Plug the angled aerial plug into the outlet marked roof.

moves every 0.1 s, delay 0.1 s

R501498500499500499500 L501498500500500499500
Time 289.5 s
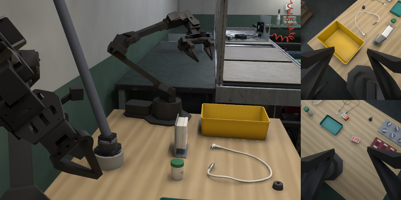C518 R480555352555580525549494413066 L551566583529581449410504456066

L501498500500501499500
L503499500501504499500
L507502500504509498500
L514506499507517498500
L521510496510526497500
L528514491514535495500
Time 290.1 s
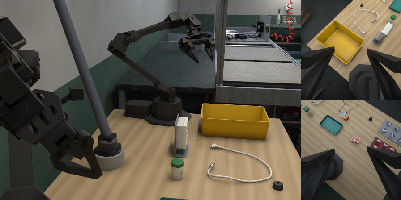C518 R480555352555580525549494413066 L552568583526582449407506463066

L533519484516543493500
L537526473519551490500
L539533460520558488500
L536539446521565486500
L530544432521570485500
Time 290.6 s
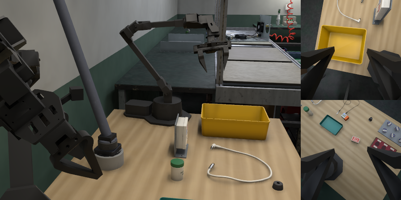C518 R480555352555580525549494413066 L563577577506591459404516521066

L520548420520574483500
L508551412518575483500
L495552408515574483500
L483550410513571484500
L474547416510565485500
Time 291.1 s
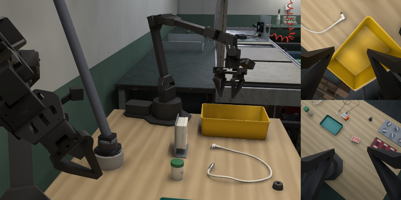C518 R480555352555580525549494413066 L570598547497599487477512597066

L469540427507557487500
L470532440505546489500
L476522455503534492500
L484513470501521494500
hold
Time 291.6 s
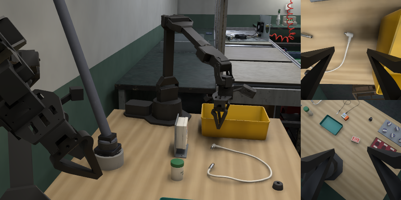C518 R480555352555580525549494413066 L559614524506600498543500590066

hold
hold
L502495494498502499500
L502498496499502499494
L502503499
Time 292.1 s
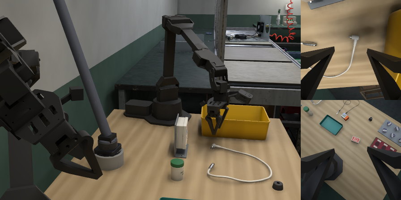C518 R480555352555580525549494413066 L557615522507600498548499588066

L503511502499501500480
L504521505500502500500
L505530508501503500480
L505533507501504500500
L505530506500505500489
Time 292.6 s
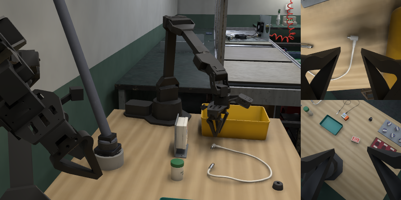C518 R480555352555580525549494413066 L558621523507600498551498586033

L504524505500504500500
L503516504500503500500
hold
hold
L501501500
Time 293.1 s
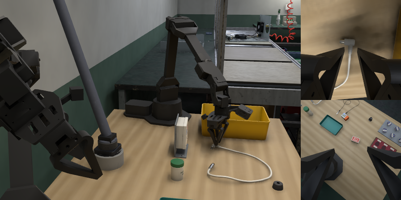C518 R480555352555580525549494413066 L559629524506600498554498584026

hold
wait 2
L500501499499501499500
L499503499
L498506498
L497507496498501500490
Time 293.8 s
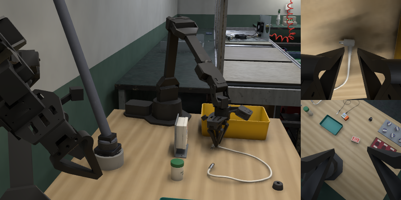C518 R480555352555580525549494413066 L559630524507600498555498584026

L496506492498499500500
L493503488496497501500
L490498481494494502500
L486494475490492504500
L486492472485492506500
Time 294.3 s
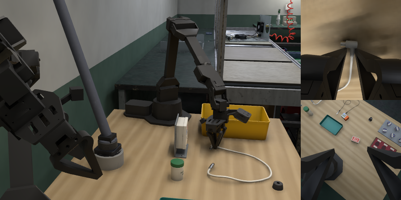C518 R480555352555580525549494413066 L556632521505600494551503586016

L487490473482493508500
L492489480479495509500
L495488489478496509500
L499485494477497508500
L502484496477497508500
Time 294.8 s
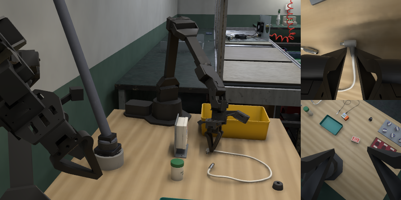C518 R480555352555580525549494413066 L552632515493596472544528585016

L503485497481497506500
L504486497485497505500
L504487497489497502500
hold
hold
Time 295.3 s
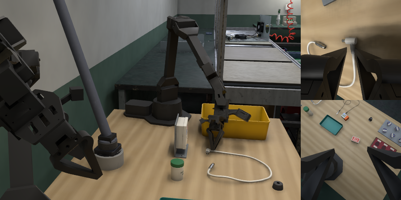C518 R480555352555580525548494413066 L552631514487589457540544580016

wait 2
L501492499498499499500
L499495500499498500500
L497499501500497501500
L496503501500497501495
L496504500500498501500
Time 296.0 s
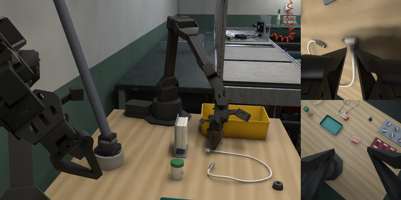C518 R480555352555580525548494413066 L552631515486589456538545581016

L497504500
hold
L499502500
hold
L499501500500501500489
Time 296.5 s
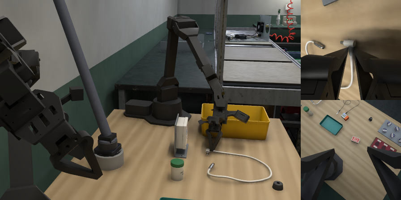C518 R480555352555580525548494413066 L551632515486589456536546581011

hold
hold
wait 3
L501492498499502499500
L502482495497504498500
L502471492497508498500
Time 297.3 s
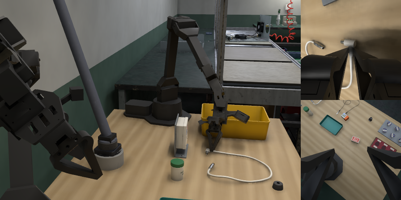C518 R480555352555580525548494413066 L551632515486589456536546581009

L502461487495511497500
L501454484495516497500
L498454484495519497500
L495457484496523498500
L493461484497524498500
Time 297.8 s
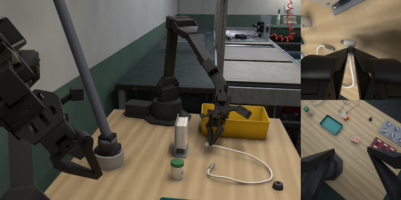C518 R480555352555580525548494413066 L550625513479589459548546575009

L492467485497525498500
L492475487498525499500
L493484489498526499500
L493490491499525500500
L494493491499525500500
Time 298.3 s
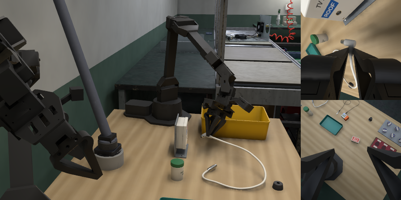C518 R480555352555580525548494413066 L547615509468588467570546555009

L494495492499525500500
L495496492498525499500
L496497493498525499500
L496498493498524499500
L496500494499524500500
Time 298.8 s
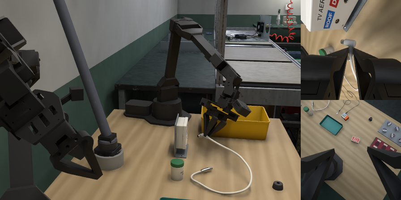C518 R480555352555580525548494413066 L544615507458588479584547529009

L496501494499525500500
L495502495498525500500
L494502495498524500500
L492501495498522499500
L491499495498518499500
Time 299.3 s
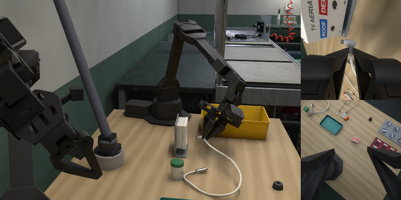C518 R480555352555580525548494413066 L542618506453588494588547498009

L490495496497514499500
L491490497497509499500
L493487498496505499500
L495486498
hold
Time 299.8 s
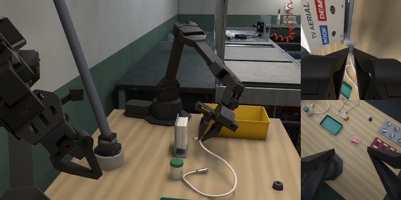C518 R480555352555580525548494413066 L539618506453588500587547485009

hold
hold
L499486498
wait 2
L499486499497503498500
L498486500497505498500
L497486503497508498500
L496486504498510497500
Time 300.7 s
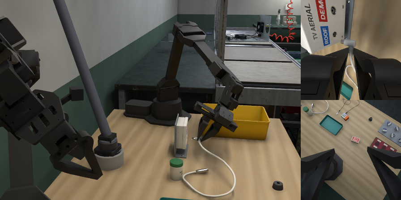C518 R480555352555580525548494413066 L538618507453588502587547483009

L494486505498510497500
L492486504497509497500
L492486502
L493486500
L495486499496501499500
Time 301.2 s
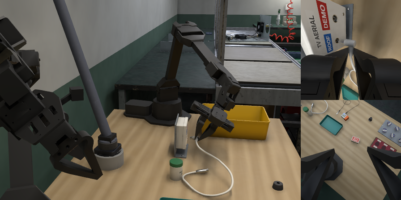C518 R480555352555580525548494413066 L537618509455589508586546476009

hold
hold
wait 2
L496487498496501499500
L493487498496502499500
L492486498
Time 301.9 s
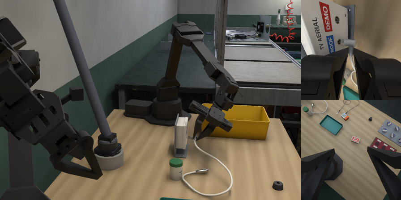C518 R480555352555580525548494413066 L535618509455589509585546475009

L492486498
L492485498
L491485498496500500500
L488485499
L485485499497499501500
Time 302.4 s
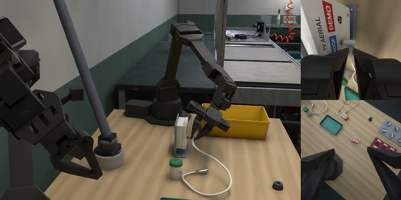C518 R480555352555580525548494413066 L534618510455589508585545474009

L482485500498499502500
L478485500499499504500
L474484501
L470484502500500505500
L467484503500500506500
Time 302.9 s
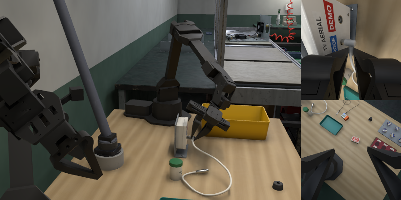C518 R480555352555580525548494413066 L534618510456589507586545475009

L465484504
L464484504501501507500
hold
L500493498498500499500
hold
hold
L500493497
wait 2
L503494495
L506495494499501500500
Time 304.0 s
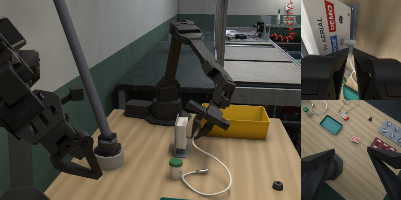C518 R480555352555580525548494413066 L534618510456590506587544477009

L508496493
hold
L505496495
hold
hold
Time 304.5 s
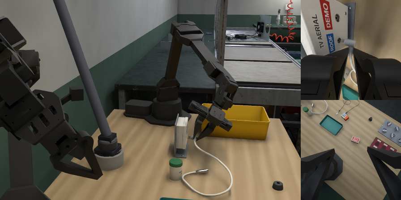C518 R480555352555580525548494413066 L536618509456589506586545477009

L499490497497500499500
L496487498496499499500
L495486498
L494486498
L495485497
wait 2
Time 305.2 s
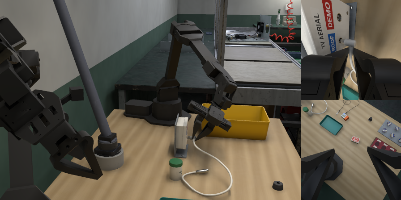C518 R480555352555580525548494413066 L535618509456589506587545478009

hold
hold
L498486498496501498500
L497486498496502498500
L496487498
L495487498
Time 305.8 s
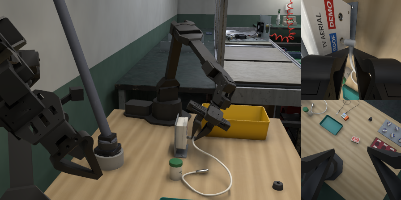C518 R480555352555580525548494413066 L534618509456590506587544477009

L494487499497501499500
L492487498497500500500
L490487499
L487487500497499501500
L484487500497499502500
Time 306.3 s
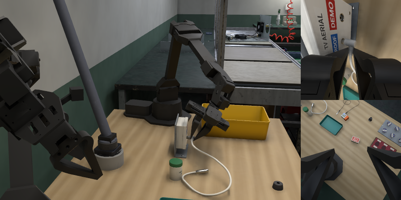C518 R480555352555580525548494413066 L533618509456590507587544477009

L481487501498499503500
L477487501499500504500
L474487502499500504500
L472487502500500505500
L471487502
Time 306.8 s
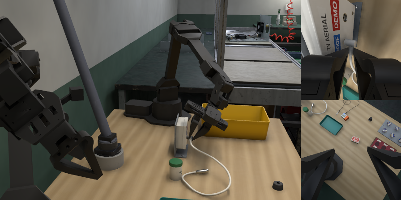C518 R480555352555580525548494413066 L532618509455589505587545479009

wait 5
L480487499498501503500
L489487497497502502500
L497490496497502500500
L504494495497503499500
L505495495
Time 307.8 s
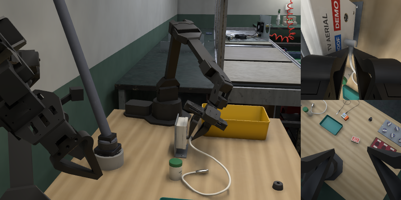C518 R480555352555580525548494413066 L532618509456589505587544479009

hold
hold
L503492496497501499510
L501490496497501499506
L500490497
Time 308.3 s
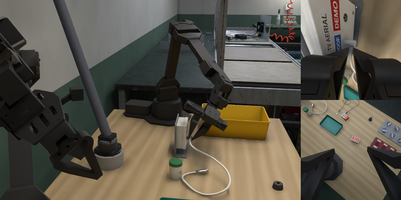C518 R480555352555580525548494413066 L532618509455589505587544477016

L500490497497500499500
L501488497
L502485497
L504481496
L507474495497500499506
L512465494
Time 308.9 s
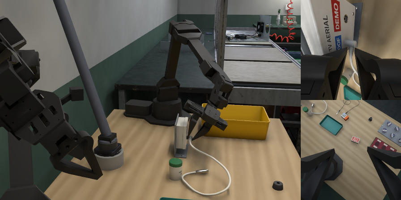C518 R480555352555580525548494413066 L532617510455589506586545478015

L517456494496500499512
L522448493
L525444492495499498503
L523447493
L518454495
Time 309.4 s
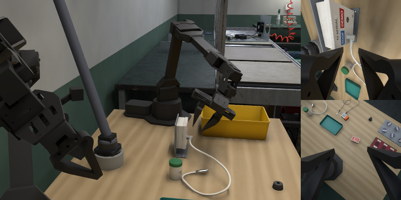C518 R480555352555580525548494413066 L539605508454589507586546478030

L511464496
hold
hold
hold
hold
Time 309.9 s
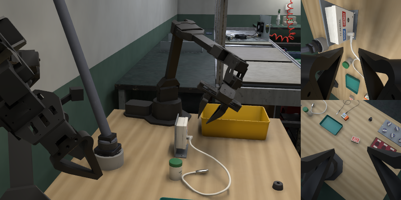C518 R480555352555580525548494413066 L541601508454589506586546478030

hold
hold
hold
hold
hold
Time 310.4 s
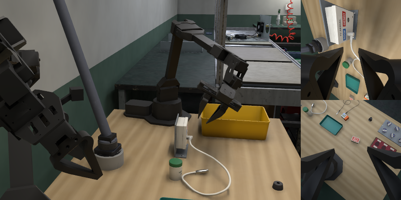C518 R480555352555580525548494413066 L541601508454589506586546478030

hold
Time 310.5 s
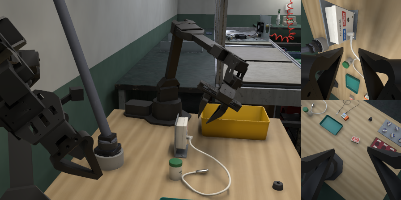C518 R480555352555580525548494413066 L541601508454589506586546478030

hold
hold
hold
hold
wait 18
L502484499496500498500
done
